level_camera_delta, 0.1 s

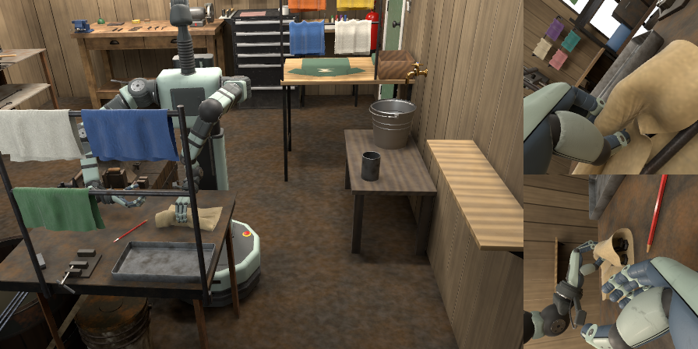R -538 911 1582, 87 -45 20, 46 60 -66, 39, tips 13 14 104, 18 65 105, 3 66 105, -11 66 102. L -355 973 1461, -8 90 -43, 19 43 88, 0, tips 14 -33 102, 19 -45 105, 4 -44 104, -10 -50 102. Base. Camera 1724, -2 47 88, 100 4 0

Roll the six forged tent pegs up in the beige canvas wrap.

R500500500500500500501t500500500i500499500m500500500r500500500 L499500495514500497500t501485493i498510496m500504498r500501499 B500500500
